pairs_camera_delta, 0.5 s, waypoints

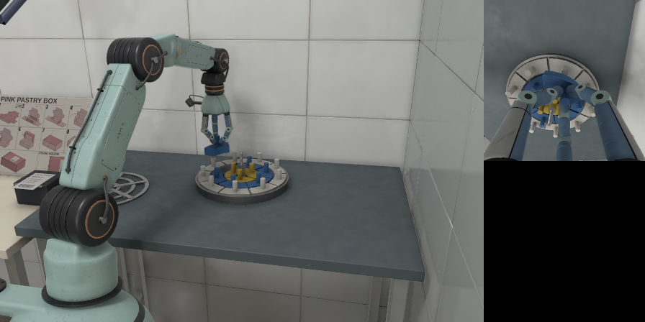R -81 -70 1444, 2 93 37, 78 -25 58, 9, tips 0 -11 146, 11 6 146, -12 7 146. Base. Camera 600, -2 -93 -37

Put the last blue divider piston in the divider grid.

position x=+23 y=+45 z=+9 rotation rx=-0.2 ry=-2.7 rz=-1.2 grip=-9 thumb thumb_x=+0 thumb_y=+11 thumb_z=-6 index index_x=-16 index_y=-8 index_z=-10 middle middle_x=+16 middle_y=-9 middle_z=-10 | base forward=+0 left=+0 turn_left=+0.0
